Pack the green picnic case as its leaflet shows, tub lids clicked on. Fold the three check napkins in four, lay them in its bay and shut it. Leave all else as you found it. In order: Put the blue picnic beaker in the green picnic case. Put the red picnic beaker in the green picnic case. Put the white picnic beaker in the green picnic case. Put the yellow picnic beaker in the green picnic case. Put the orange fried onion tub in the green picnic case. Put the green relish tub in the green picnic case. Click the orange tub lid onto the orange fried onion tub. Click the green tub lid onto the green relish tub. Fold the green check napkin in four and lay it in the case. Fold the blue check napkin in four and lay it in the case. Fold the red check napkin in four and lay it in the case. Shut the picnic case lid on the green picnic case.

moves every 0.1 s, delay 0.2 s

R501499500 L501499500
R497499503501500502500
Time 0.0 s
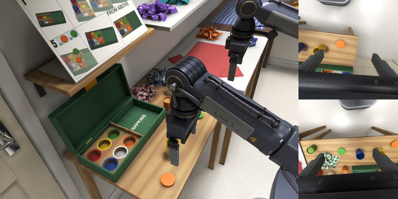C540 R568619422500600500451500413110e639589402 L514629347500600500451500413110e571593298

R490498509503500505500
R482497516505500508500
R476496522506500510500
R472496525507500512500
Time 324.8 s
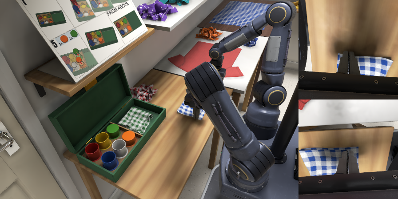C540 R574701504500600500588500452002e624590475 L542701447501600499412501548002e532600382

L500499499500500500500
L500499500
hold
hold
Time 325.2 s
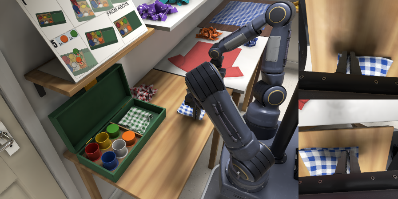C540 R573701504500600499588499452020e624590475 L542701447500600500412500548020e532600382

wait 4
R503495499 L502494498
R505489498 L504489497
R506483498500500501500 L505483496501498500500
R506480500499499502503 L505479497502497500503
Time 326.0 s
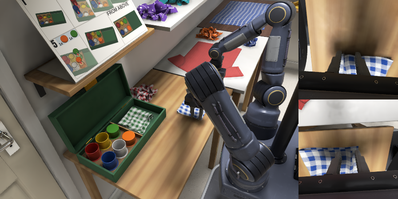C540 R574701504501600499588499452030e625590475 L542701447500600500412501548030e532600382

R504479505496499503500 L503479499503494499500
R503479509493500504505 L500481501503491499505
R502480512492500505500 L498482502504489498500
R502480513491500506505 L499481503504488498508
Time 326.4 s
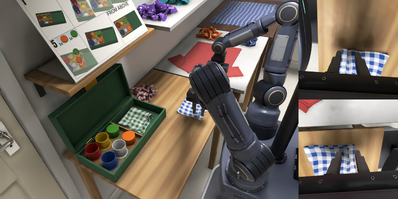C540 R576693505498600497588500453030e634591475 L544693446500600502410499544030e535597377

R501481512491500506500 L499481503504488499500
R501482512492500505500 L499482503504489499500
R502482511493500504500 L499483502504490499500
R502484509493500504500 L499485501504492498500
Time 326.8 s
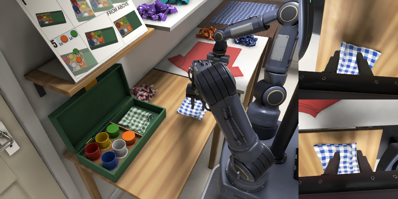C540 R576685510491598484588501452038e636591476 L543686448502600508404499529038e538595372

R501488507495500503500 L499489501503494499500
R500492505497500502503 L499493501502496499503
R501495502 L500496500501497500500
hold
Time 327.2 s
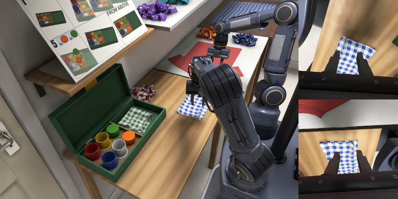C540 R576679514486596475588501452038e633591476 L543680449502599513402500517038e540594368

L501499499
hold
hold
hold
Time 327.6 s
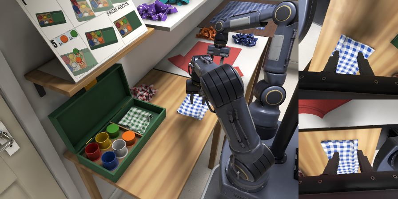C540 R577678515485595473588501452041e632591476 L542679449502599514401500515041e541594367

R500499500 L500501500500497499500
R501499502499500500500 L499503501499492499500
R501499503 L498504502499488499500
R502499504499500501500 L497505502499485499500
R501499504499500501500 L497506502499483498500
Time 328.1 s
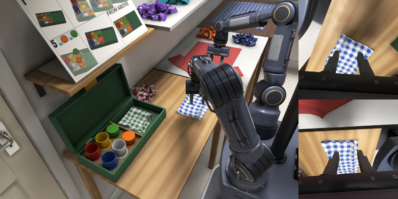C540 R577678516485595473588500452041e632591476 L542680450502599513400501508041e540594368

R501499504499500501500 L498506503498484498500
R501499504499500501500e489499500 L497506503498484498500
R502499504498500501500e489499500 L498506503499483498500
R501499504 L497506502499483498500
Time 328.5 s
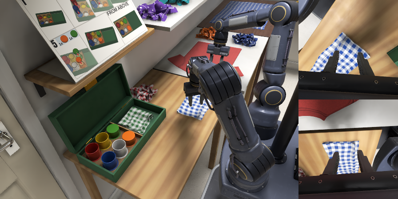C540 R577678518484594471588500452041e629591477 L541682451502599511401503485041e540594371

R502499504499500501500 L497506502499484499503
R502499504499500501500 L497505503499484499500
R502499504 L498505503499484498500
R501499504499501500500 L497506503499483498500
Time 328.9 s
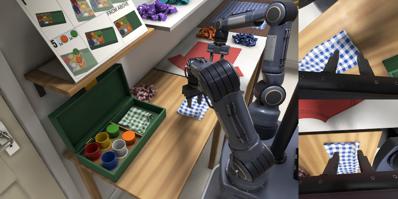C540 R577678520483593469588500452041e625591477 L539685453501599510409505459044e541594375

R501498504498501501500 L498506502499483498500
R501498504 L498506502499484498500
R502499504499500501500 L498506503498484498500
R502499504 L497506503498483499500
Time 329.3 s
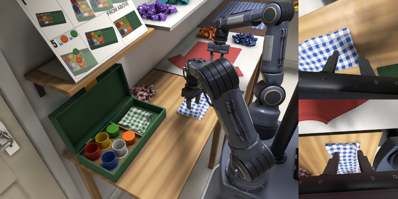C540 R578677522482593467587500452041e623591478 L538688454502600509420507440044e541595378

R502499504499500501500 L498506502499483499500
R501499504 L498506501499484498500
R501499504498500501500 L498507501499484498500
R501498505 L498510502499487499500
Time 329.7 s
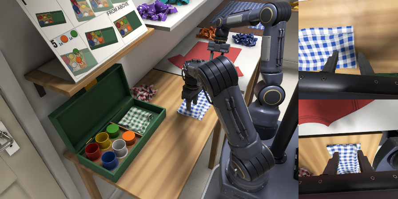C540 R578677524481592466587500451041e620592479 L537690455502600507437507423044e541595381

R502498507498500501500 L499514502499490499500
R502498507 L499517501
R502499507498500501500 L499518500500498500500
R501499505 L500515499
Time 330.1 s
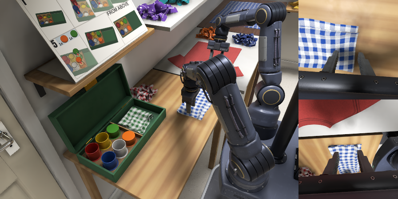C540 R578677527480591463587500452041e617593481 L536696456504600506451507413044e541596385

R501499503499500501500 L500511499
R500498501 L500506499
hold
R500499499
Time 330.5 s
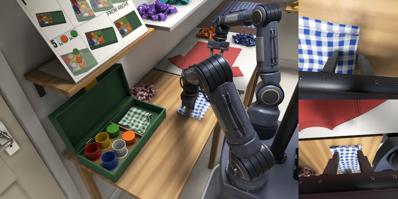C540 R579677530479590461588500452041e614594484 L536702456503600506452507413044e540598389

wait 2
L501501499
L501503499
L500504498
L500504498
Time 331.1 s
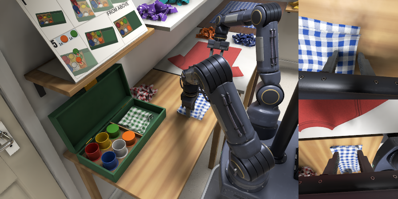C540 R579677530479590461587500452041e614594484 L536702456503600506452507413044e540598389

L500504499
L500499499
hold
hold
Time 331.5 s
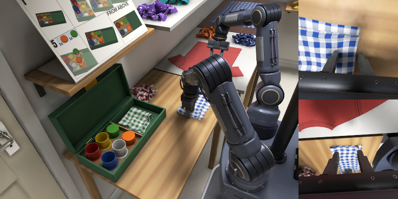C540 R579677530479590461587500452041e614594484 L536703456503600506452506413044e540599390

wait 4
L501501499
L501502499
L501503499
L501504499
hold
L501503499501500499497
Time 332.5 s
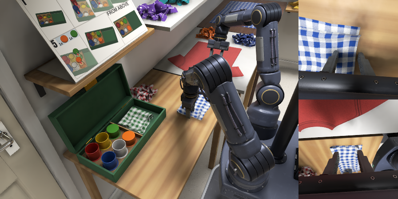C540 R579677530479590461587500452041e614594484 L536703456503600506452506413044e540599390

hold
L501502500502500499492
hold
L502503501502500499488
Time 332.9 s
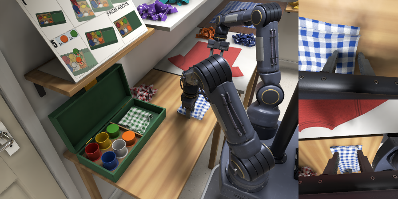C540 R579677530479590461587500452041e614594484 L536703456503600506452507413044e540599390

hold
L503502502502500499494
L503502503
L503501503502500498494
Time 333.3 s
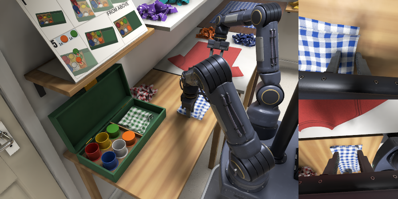C540 R579677530479590461588500452041e614594484 L536703456503600506452507413033e539599389

hold
L502502502502500499494
L502502501502500499495
L502502501502500499496
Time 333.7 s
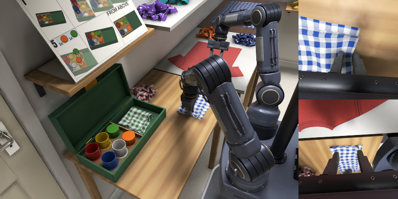C540 R579677530479590461587500452041e614594484 L536703457505600507452509413022e539599389

L502502501502500499500
L502502501502500499491
L502502501
L502502501501500499495
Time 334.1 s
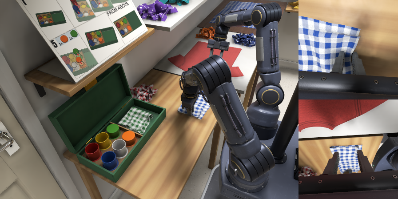C540 R579677530479590461587500452041e614594484 L536703457505599509452510413014e539599389

L502502502501500499495
hold
hold
hold
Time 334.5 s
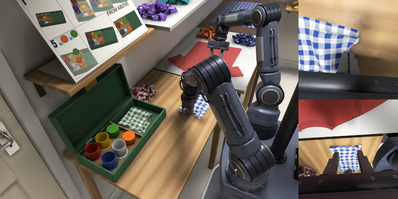C540 R579677530479590461587500452041e614594484 L537703458506599511452512413002e539599389

L501503498
hold
hold
hold
hold
hold
hold
L501502498
hold
L501503499
hold
hold
hold
hold
hold
hold
hold
L500502498
hold
L501503498
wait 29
L501496500498500501500
L502492501496500502500
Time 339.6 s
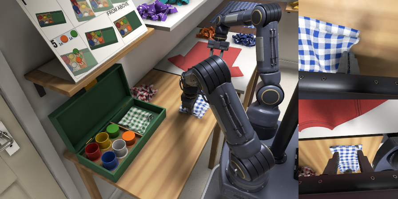C540 R579677530479590461587500452041e614594484 L537703458506599511452512413002e539599389

L503487502494500503500
L504483503493500504500
L505480506494500504500
L506481508
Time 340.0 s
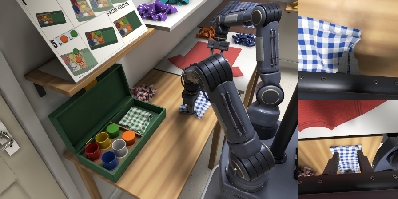C540 R579677530479590461587500452041e614594484 L538699460502600503452504412002e542598391

L507483510
L508484512
L508485513
L508485512
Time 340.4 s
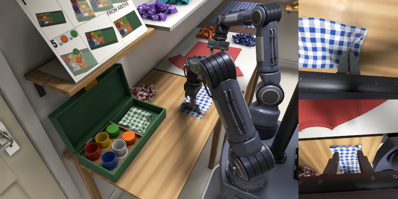C540 R579677530479590461587500452041e614594484 L541691464500600500452501412002e544598394

L507485510
L507487509500500500500
L505491507
L504493504
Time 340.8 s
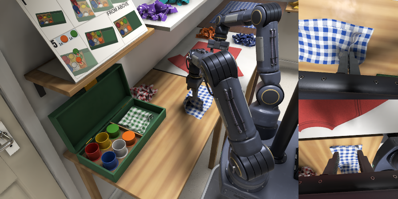C540 R579677530479590461587500452041e614594484 L543686469500600500452500412002e546598395

L502496502
L501498500
hold
hold
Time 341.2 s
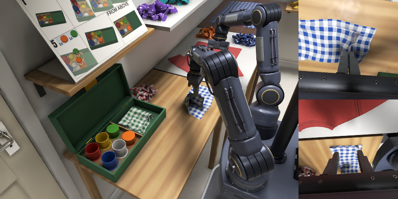C540 R579677530479590461587500452041e614594484 L544684471500600500452500412002e547599397

L498503495
L496506491
L493510487
L492512485
L490514484
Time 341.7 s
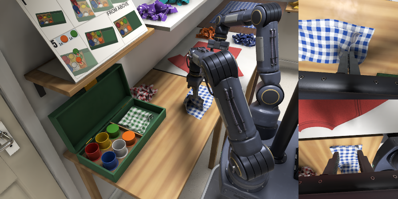C540 R579677530479590461587500452041e614594484 L543686469500600500452500412002e546598396

L490514484
L491514484500500501500
L491514483
L491513484
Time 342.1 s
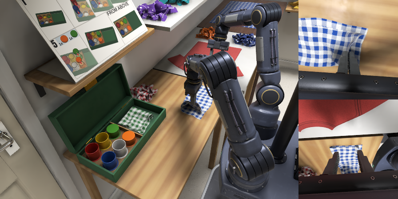C540 R579677530479590461587500452041e614594484 L539692462500600500452500412002e544598393

L491514484
L492513485
L494511487
L495508490
